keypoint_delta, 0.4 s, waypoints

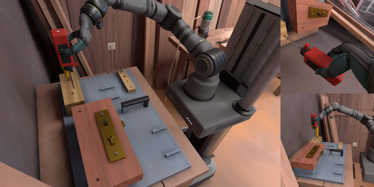R -210 285 479, -83 45 -33, 43 14 -89, 35, tips 18 14 105, 16 62 105, 3 61 104. Base. Camera 1420, 5 69 72, 100 -7 0

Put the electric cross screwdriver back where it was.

R485527513507502488494498514t500538486i501475492m501488496 B500500500
